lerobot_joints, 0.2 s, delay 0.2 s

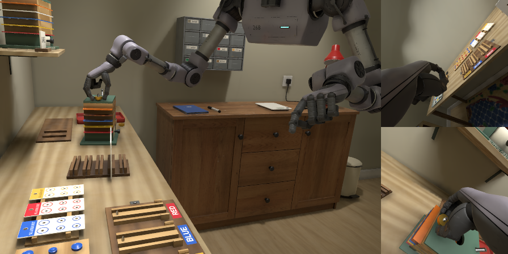R joints 20 18 92 1 -80 29, 571 -431 192, 0 2 -100, 87 -49 -1, 30, tips 15 24 125, 22 69 125, 5 69 125, -11 40 66, -27 37 59. L joints -15 27 124 2 -48 2, 472 388 220, 43 30 -85, -90 25 -36, 0, tips 32 -78 94, 26 -110 121, 5 -40 64, -11 -38 59, -27 -36 54. Torso joints 614. Base. Camera 1122 654 396, -68 -69 -26, -72 69 5
{"right_j1.pos": 20.3, "right_j2.pos": 18.2, "right_j3.pos": 92.1, "right_j4.pos": 1.3, "right_j5.pos": -79.7, "right_j6.pos": 28.5, "right_grip.pos": 31, "right_thumb_x.pos": 15.3, "right_thumb_y.pos": 23.8, "right_thumb_z.pos": 124.7, "right_index_x.pos": 22.5, "right_index_y.pos": 69.1, "right_index_z.pos": 125.1, "right_middle_x.pos": 5.0, "right_middle_y.pos": 68.9, "right_middle_z.pos": 125.2, "right_ring_x.pos": -11.3, "right_ring_y.pos": 39.9, "right_ring_z.pos": 65.6, "right_little_x.pos": -27.0, "right_little_y.pos": 37.4, "right_little_z.pos": 59.2, "left_j1.pos": -14.8, "left_j2.pos": 27.2, "left_j3.pos": 123.9, "left_j4.pos": 2.1, "left_j5.pos": -47.7, "left_j6.pos": 2.5, "left_grip.pos": 0, "left_thumb_x.pos": 32.4, "left_thumb_y.pos": -78.2, "left_thumb_z.pos": 94.0, "left_index_x.pos": 26.5, "left_index_y.pos": -110.1, "left_index_z.pos": 121.2, "left_middle_x.pos": 5.0, "left_middle_y.pos": -40.1, "left_middle_z.pos": 64.2, "left_ring_x.pos": -11.2, "left_ring_y.pos": -37.7, "left_ring_z.pos": 58.9, "left_little_x.pos": -26.8, "left_little_y.pos": -36.0, "left_little_z.pos": 54.4, "t1.pos": 613.9, "forward.pos": 0.0, "left.pos": 0.0, "turn_left.pos": 0.0}

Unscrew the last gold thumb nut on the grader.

{"right_j1.pos": 31.9, "right_j2.pos": 7.3, "right_j3.pos": 72.8, "right_j4.pos": -29.8, "right_j5.pos": -95.1, "right_j6.pos": 72.7, "right_grip.pos": 23, "right_thumb_x.pos": 15.3, "right_thumb_y.pos": 29.8, "right_thumb_z.pos": 124.7, "right_index_x.pos": 22.5, "right_index_y.pos": 65.1, "right_index_z.pos": 125.1, "right_middle_x.pos": 5.0, "right_middle_y.pos": 63.9, "right_middle_z.pos": 125.2, "right_ring_x.pos": -11.4, "right_ring_y.pos": 40.1, "right_ring_z.pos": 65.4, "right_little_x.pos": -27.3, "right_little_y.pos": 37.2, "right_little_z.pos": 58.7, "left_j1.pos": -14.8, "left_j2.pos": 27.3, "left_j3.pos": 123.8, "left_j4.pos": 2.2, "left_j5.pos": -47.7, "left_j6.pos": 2.5, "left_grip.pos": 0, "left_thumb_x.pos": 32.3, "left_thumb_y.pos": -78.2, "left_thumb_z.pos": 94.0, "left_index_x.pos": 26.7, "left_index_y.pos": -109.6, "left_index_z.pos": 121.0, "left_middle_x.pos": 5.0, "left_middle_y.pos": -39.9, "left_middle_z.pos": 65.0, "left_ring_x.pos": -10.8, "left_ring_y.pos": -37.7, "left_ring_z.pos": 58.9, "left_little_x.pos": -26.9, "left_little_y.pos": -36.0, "left_little_z.pos": 54.3, "t1.pos": 613.9, "forward.pos": -0.1, "left.pos": -0.2, "turn_left.pos": 0.0}
